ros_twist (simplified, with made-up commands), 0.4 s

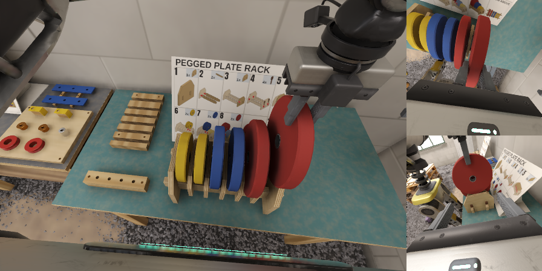R 323 -392 316, 5 95 -31, 100 -5 0, 100. L 330 -157 336, 0 0 -100, -4 -100 0, 26. Base. Head 4 56. Camera 112 4 588, 56 4 -83, 7 -100 0

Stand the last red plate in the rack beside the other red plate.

right_twist: {linear: {x: 0.000, y: 0.000, z: 0.000}, angular: {x: 0.00, y: 0.00, z: 0.00}}
right_gripper: {position: 0.100}
left_twist: {linear: {x: 0.000, y: 0.000, z: -0.160}, angular: {x: 0.00, y: 0.00, z: 0.00}}
left_gripper: {position: 0.000}
cmd_vel: {linear: {x: 0.000, y: 0.000}, angular: {z: 0.000}}
head: {pan: 0.00, tilt: 0.00}
